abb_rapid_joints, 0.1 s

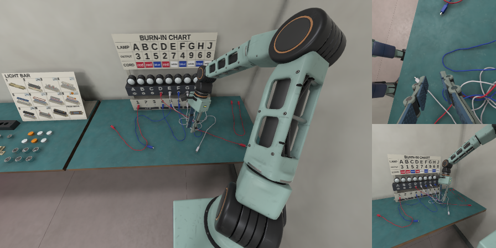R joints 31 43 43 103 -15 57 -100, 462 72 128, -23 23 -95, 88 45 -10, 30. Torso joints 356. Camera -3 130 708, 64 -4 -77, -6 -100 0
MoveAbsJ [30.7,42.7,42.5,102.5,-15.0,56.9,-100.2], vmax, fine, tool0;
g_MoveTo 30.0;
Set_torso [355.9];

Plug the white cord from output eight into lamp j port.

MoveAbsJ [35.5,46.4,45.5,102.7,-17.1,61.2,-114.1], vmax, fine, tool0;
